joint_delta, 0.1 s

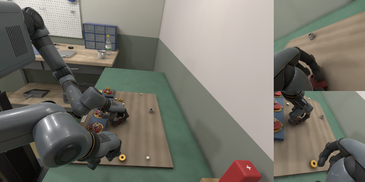R joints 14 78 -30 122 79 -45 -11, 503 -255 107, 0 0 -100, 66 76 0, 16, tips 17 24 108, 26 68 109, 6 44 75, -13 40 67. L joints 22 4 -53 84 -22 -94 92, 536 2 15, 9 3 -100, -80 -59 -9, 6, tips 17 -29 107, 25 -57 109, 6 -45 63, -13 -41 57. Torso joints 744. Base. Camera 558 -513 512, 8 86 -51, 99 -4 10

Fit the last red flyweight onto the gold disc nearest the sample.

R546460474488514463453499t500500500i500499500m500500500r500500499 L494518510543505491469508t500506500i501491500m500501504r500500503 B500500500
